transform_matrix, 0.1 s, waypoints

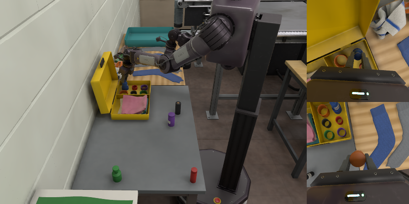R 459 -177 161, 29 10 -95, 31 -95 0, 43. L 669 -7 79, 30 -3 -95, -8 -100 0, 21. Base. Camera -113 1167 905, 35 -73 -59, -90 -43 -2
right matrix: 0.903 0.313 0.293 0.459 0.298 -0.950 0.098 -0.177 0.309 -0.001 -0.951 0.161; gripper: 0.043
left matrix: 0.949 -0.077 0.304 0.669 -0.073 -0.997 -0.026 -0.007 0.305 0.003 -0.952 0.079; gripper: 0.021
base: 0.000 0.000 0.000

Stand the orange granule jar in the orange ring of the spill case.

right matrix: 0.908 0.299 0.293 0.459 0.285 -0.954 0.088 -0.176 0.306 0.004 -0.952 0.161; gripper: 0.034
left matrix: 0.950 -0.082 0.302 0.668 -0.077 -0.997 -0.028 -0.007 0.304 0.003 -0.953 0.078; gripper: 0.036
